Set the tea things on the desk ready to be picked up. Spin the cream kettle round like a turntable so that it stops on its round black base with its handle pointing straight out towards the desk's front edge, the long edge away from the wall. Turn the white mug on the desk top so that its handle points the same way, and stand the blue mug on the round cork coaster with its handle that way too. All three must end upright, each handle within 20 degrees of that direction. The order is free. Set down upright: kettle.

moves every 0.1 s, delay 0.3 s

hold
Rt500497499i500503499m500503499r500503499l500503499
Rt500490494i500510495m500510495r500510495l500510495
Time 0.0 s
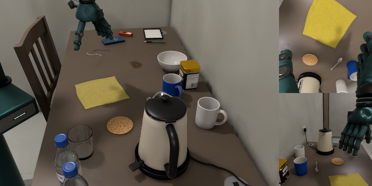C536 R452606480500600500562500578126t500424645i535574647m512574647r488574647l465574647

Rt500481487i500520489m500520489r500520489l500520489
Rt500477482i500522486m500522486r500522486l500522486
Rt500480483i500519486m500519486r500519486l500519486
hold
Rt500491492
hold
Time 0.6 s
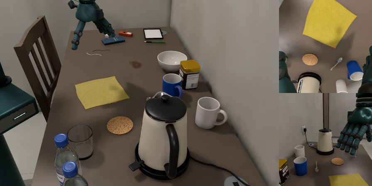C536 R452606480500600500562500578126t500406632i535597633m512597633r488597633l465597633

Rt500499499i500499500m500499500r500499500l500499500
R504502500500498500500t500504504i500495503m500495503r500495503l500495503
R509504499500494500500t500508507i500492504m500492504r500492504l500492504
R520508498500487500500t500511510i500491506m500491506r500491506l500491506
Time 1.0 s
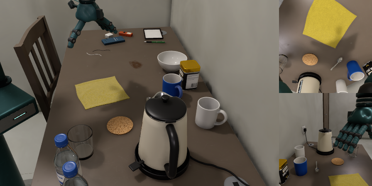C536 R452606480500600500562500578126t500398625i535600630m512600630r488600630l465600630

R531512497500480500500t500511510i500490507m500490507r500490507l500490507
R542517496500473501500t500511509i500489508m500489508r500489508l500489508
R550520495499467500500t500512508i500489507m500489507r500489507l500489507
R554522494499464500500t500513508i500488507m500488507r500488507l500488507
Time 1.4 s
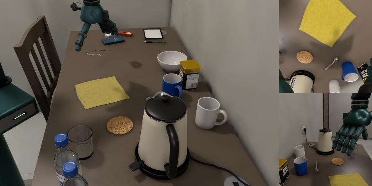C536 R460609479500600500547500588126t500406632i535590637m512590637r488590637l465590637

R556521495500464500500t500513507i500488505m500488505r500488505l500488505
R555520495500464500500t500513505i500488503m500488503r500488503l500488503
R556520494499463499500t500511504i500491502m500491502r500491502l500491502
R555520495499463499500t500507502i500494501m500494501r500494501l500494501
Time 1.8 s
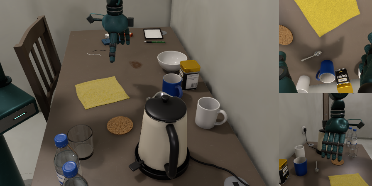C536 R485619476499600499493501600126t500420642i535574646m512574646r488574646l465574646

R555521495500464499500t500502501i500497500m500497500r500497500l500497500
R555523494500464499500t500503500
R554525495499464499500t500504500
R549525496499467499500t500502500
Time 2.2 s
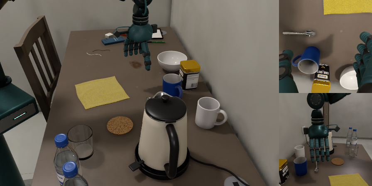C536 R505626474499600498448501586121t500427644i535566647m512566647r488566647l465566647

R544523496500471499500t500504502i500498501m500498501r500498501l500498501
R534517497500478499500t500501500i500501500m500501500r500501500l500501500
R522511498500485499500t500502500i500501500m500501500r500501500l500501500
R512505499500492499500t500501499
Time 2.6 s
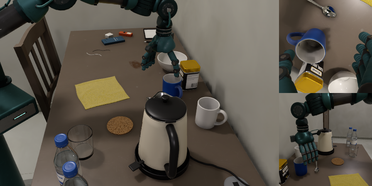C536 R526637472501600498414502552117t500430645i535565647m512565647r488565647l465565647

hold
hold
hold
R500501500
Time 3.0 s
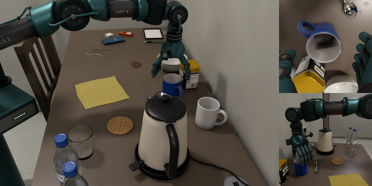C536 R532640471501600498408502539116t500432645i535566647m512566647r488566647l465566647

R501505500t500504500i500497500m500497500r500497500l500497500
R501511500t500507500i500493500m500493500r500493500l500493500
R502519499501500501500t500510500i500490500m500490500r500490500l500490500
R502525499502500501500t500510500i500489500m500489500r500489500l500489500
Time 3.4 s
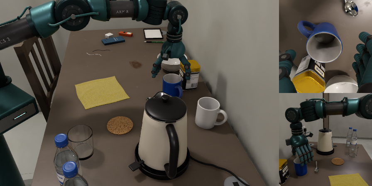C536 R532640471502600498408502539114t500433645i535565647m512565647r488565647l465565647

R502523499502500501500i500489500m500489500r500489500l500489500
R501515500t500506500i500489500m500489500r500489500l500489500
R501507500t500506500i500489500m500489500r500489500l500489500
Rt500507500i500489500m500489500r500489500l500489500
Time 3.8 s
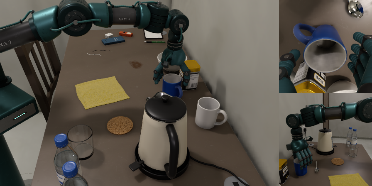C536 R533649471500600500408501539092t500442645i535553647m512553647r488553647l465553647

Rt500509500i500495500m500495500r500495500l500495500
Rt500510500i500495500m500502500r500502500l500495500
Rt500511500
Rt500503500m500496500r500496500
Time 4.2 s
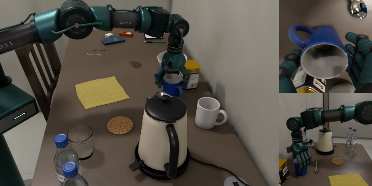C536 R533651471500600500408500539075t500448645i535541647m512541647r488542647l465541647

Rt500508499i500497499m500490499r500490499l500497499
Rt500513499i500495499m500487499r500487499l500495499
R500500500t500514499m500490499r500490499
R500499500t500517498i500494500m500487499r500487499l500494500
R500495500i500495500l500495500
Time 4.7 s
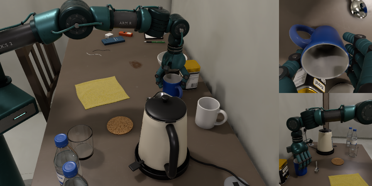C536 R533651471500600500408500539072t500452645i535537646m512542647r488543647l465537646

R500490500r500486499
R500482500m500486499
R500477500
R500478500
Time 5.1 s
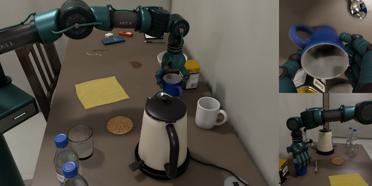C536 R533650471500600500408500539071t500454644i535531646m512542647r488543647l465531646

R500484500
R500492500
Rm500488499l500496500
hold
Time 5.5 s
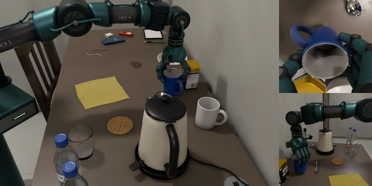C536 R533642471500600500408500539070t500453644i535530646m512541647r488543647l465531646

hold
R497497497500503500500
R492494493500508500500
R485489488500514500500
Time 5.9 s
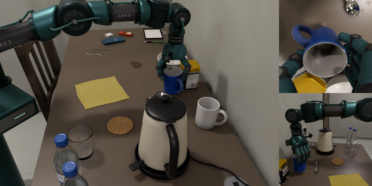C536 R533641471500600500408500539070t500453644i535530646m512540647r488542647l465532647

R478486483500520500500
R472482477500526500500
R468482474500529500500
R466483472500531500500
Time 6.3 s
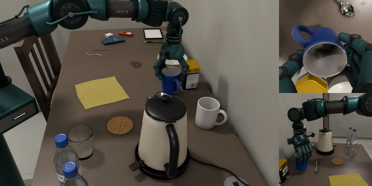C536 R527638466500600500417500556070t500453644i535530646m512540647r488542647l465532647

R467487473500532501500
R468492473500532501500
R469496475500532501500
R470498474500532500500
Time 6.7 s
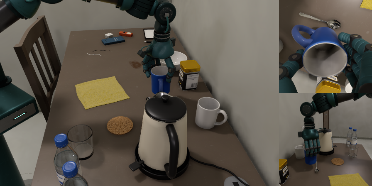C536 R515632457501600500444500583070t500453644i535530646m512540647r488542647l465532647

R470499475500531500500
R470501475500531501500
R470503475500532501500
R471507475499532500500
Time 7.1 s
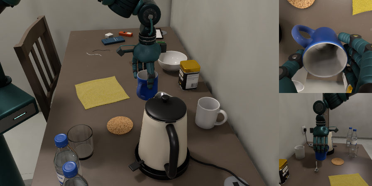C536 R502631446501600500488500599070t500453644i535530646m512540647r488542647l465532647

R471510474499531500500
R472512476500529501500
R475514478500527501500
R481517484500520500500
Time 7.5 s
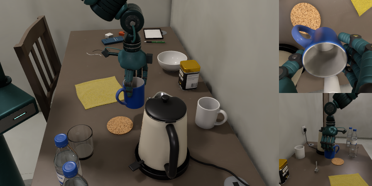C536 R489633435500600500534500594070t500453644i535530646m512540647r488542647l465532647

R488519489500513500500
R493519494500507500500t500517499m500490499l500495499
R497517498500503500500
R500513500
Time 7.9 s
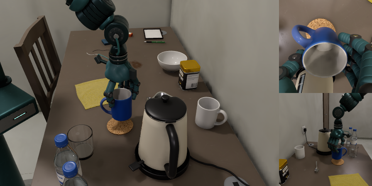C536 R480640427500600500564500577070t500453644i535530646m512540647r488542647l465532647

R500509500
R500505500
R500503500
hold
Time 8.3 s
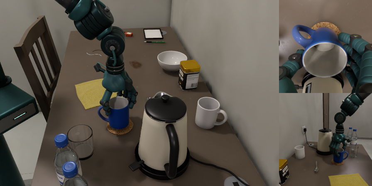C536 R479647426500600500567500574070t500453644i535530646m512540647r488542647l465532647

hold
Rt500513499m500492499r500490499l500496499
R500500500t500504500m500497500r500497500l500499500
Rt500499500m500501500r500501500l500501500
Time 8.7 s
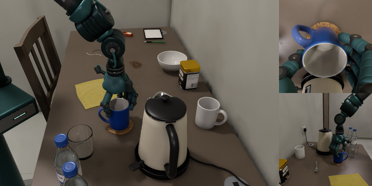C536 R479648426500600500567499574072t500452644i535530646m512541647r488543647l465533647

Ri500501500
Ri500502500m500501500r500501500l500501500
Rt500499500m500501500r500501500l500501500
R500496501t500497500i500504500m500503500r500503500l500504500
R500492501t500493500i500509500m500507500r500506500l500509500
R500484500t500490500i500516501m500510500r500509500l500515500
R501479501t500488500i500520501m500511500r500511500l500518500
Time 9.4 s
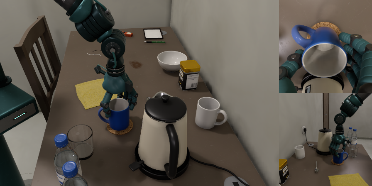C536 R479648426500600500567500574075t500450644i535532646m512542647r488544647l465534647

R506474505499497499500t500487500i500519500m500511500r500512500l500517500
R513472510498493498500t500489500i500516500m500511500r500512500l500515500
R523473518497487497500t500491500i500514499m500511499r500511499l500513499
R531476525496482495500t500488500i500511500m500511500r500510500l500511500
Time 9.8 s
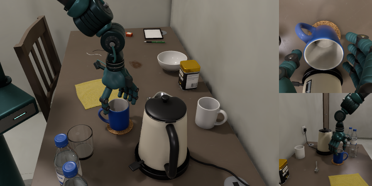C536 R479641426501600500567499575095t500441645i535550647m512553647r488555647l465551647

R539481528496477493500t500491500i500508500m500508500r500507500l500508500
R545483529496474492500t500495500r500503500
R550488524497472491500t500500499i500502500
R553493517498471490500t500502500
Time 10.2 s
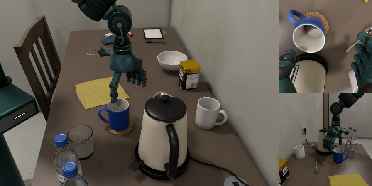C536 R490630434507600496549500587122t500428645i535567647m512567647r488569647l465567647

R556498506499471489500
R558502499500472489500
R556507490501477491500
R555512484501483493500
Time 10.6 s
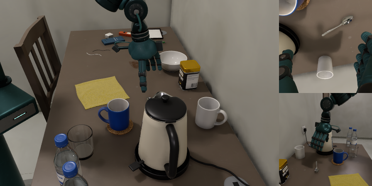C536 R512625444521598498510500600124t500428645i535570647m512570647r488570647l465570647

R553517476501489495500
R549520472501494497500
R543520473501497498500
R536518477
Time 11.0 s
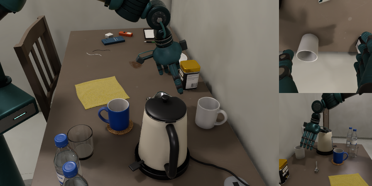C536 R536628439531595506479500598124t500428645i535570647m512570647r488570647l465570647

R526513482500499499500
R516508489500499499500
R508503495
hold
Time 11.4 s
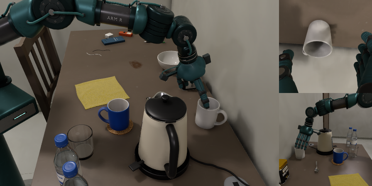C536 R553636429532594509475500597124t500428645i535570647m512570647r488570647l465570647

R500499500
hold
R500501500t500501500i500499500r500499500l500499500
R502504501t500504500i500495500m500496500r500495500l500495500
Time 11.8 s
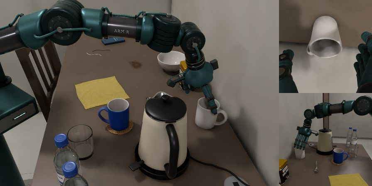C536 R556637427533594509474500597124t500428645i535570647m512570647r488570647l465570647

R503509501t500508500i500492500m500492500r500492500l500492500
R506518502t500510500i500490500m500490500r500490500l500490500
R509524502t500509499i500490499m500490499r500490499l500490499
R510528503500500501500t500507499i500490499m500490499r500490499l500490499
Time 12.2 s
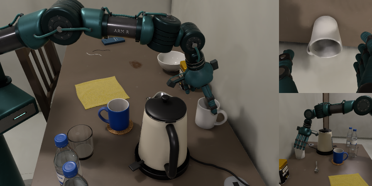C536 R556638427533594509474500597119t500430645i535567647m512567647r488567647l465566647

R510526503t500506500i500490500m500490500r500490500l500490500
R507522502t500507499i500489500m500490500r500489500l500490500
R505514501499500500500t500508499i500489500m500489500r500489500l500489500
Rt500509499i500488500m500488500r500488500l500488500
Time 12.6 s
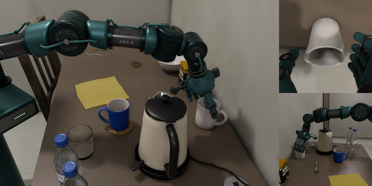C536 R560650428532594509474500597094t500440645i535552646m512552647r488552646l465552646

R501503500t500510500i500495500m500495500r500500501l500495500
Rt500510500i500495500m500501500r500503500l500495500
Rt500511500
Rt500502500i500499500m500497500r500497500l500499500
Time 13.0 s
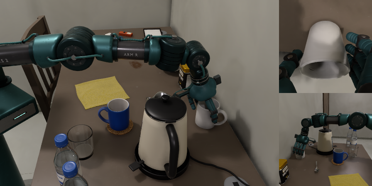C536 R561653428532595508474500597077t500447644i535541646m512542647r488542647l465540647

Rt500506500i500497500m500491500r500493500l500497500
Rt500512500i500495500m500486499r500490500l500495500
Rt500514499r500491499l500495499
Rt500517498i500493499m500486498r500490499l500493499
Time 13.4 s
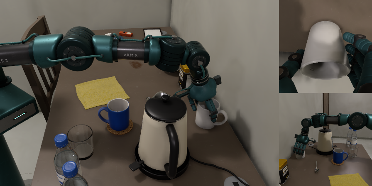C536 R561653428532595508474500597073t500452645i535538646m512543647r488544647l465538647

R500499500t500518498m500485498r500489499
R500496500l500496500
R500493500
R501490500
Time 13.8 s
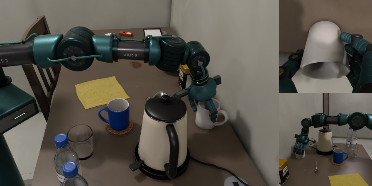C536 R561653428532595508474500597071t500453644i535531646m512542647r488542647l465531646

R501491500
R500494500
hold
hold
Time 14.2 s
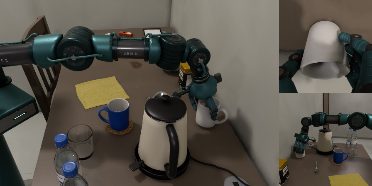C536 R561651428532595508474500597071t500453644i535531646m512542647r488542647l465531646

R500499500
hold
R499498500501503500500
R497499501500508500500
R495499501500514500500
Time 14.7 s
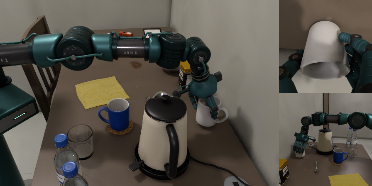C536 R561650428532595508474500597071t500453644i535531646m512542647r488542647l465531646

R492499502500520500500
R490498501500527500500
R488498502499532500500
R487499502499535500500
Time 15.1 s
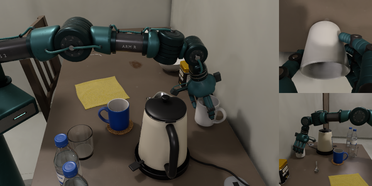C536 R559650428533595503493500600071t500453644i535531646m512542647r488542647l465531646

R488500502500534500500
R489500502500533500500
R490502501499530501500
R492504503499523501500
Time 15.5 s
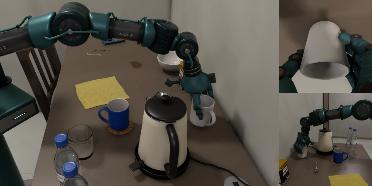C536 R554650428530594487540499592071t500453644i535531646m512542647r488542647l465531646

R494506502500517500500
R496506500500510500500
R498506500
R500504501
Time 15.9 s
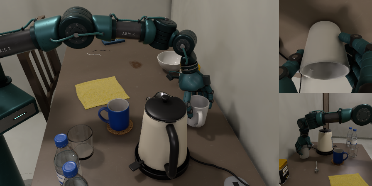C536 R551651429524595478569500572071t500453644i535531646m512542647r488542647l465531646

R500502501
hold
hold
R500501500
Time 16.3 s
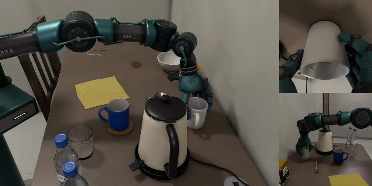C536 R551653429522595477572500570071t500453644i535531646m512542647r488542647l465531646

R500502500
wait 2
Rt500509500i500499500m500492500r500494500l500499500
R499501500t500500501i500500501m500500501r500500501l500499500
Rt500499500i500501500m500501500r500501500l500501500
Ri500501500
R500501500t500499500i500502500m500501500r500501500l500502500
R500500500i500502500m500501500r500501500l500502500
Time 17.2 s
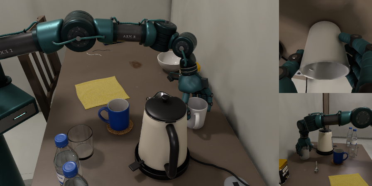C536 R550653429523595477572500570074t500452645i535531646m512544647r488544647l465531646

R499497500t500495500i500506500m500505500r500505500l500506500
R499493501t500492500i500513501m500508500r500508500l500512501
R497487503t500490500i500519501m500510500r500510500l500518501
R496481505500501500500t500488500i500520500m500511500r500511500l500520500
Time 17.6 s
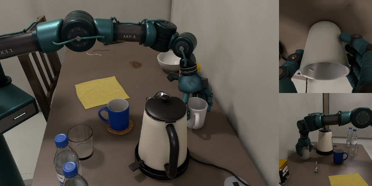C536 R550654429522595477572500570076t500451644i535533646m512545647r488545647l465533646

R495473505501503499500t500487499i500517499m500511499r500511499l500518499
R495469504504506500500t500488500i500514499m500511499r500511499l500515499
R496463500508511500500t500489501i500512500m500511500r500511500l500512500
R497466497511516500500t500488499i500509500m500508500r500509500l500509500
